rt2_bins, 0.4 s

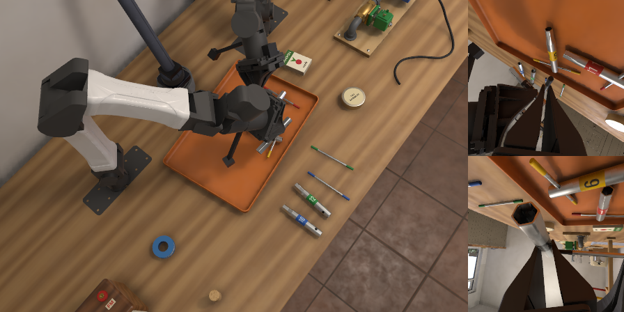R 333 31 94, 28 74 -61, -96 16 -24, 16. L 229 68 103, 61 -41 -68, 11 89 -45, 5. Camera 583 -318 947, -31 25 -92, 77 64 -9

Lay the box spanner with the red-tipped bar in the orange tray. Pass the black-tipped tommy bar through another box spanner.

0 129 127 129 130 130 131 236 130 128 129 125 129 134 240
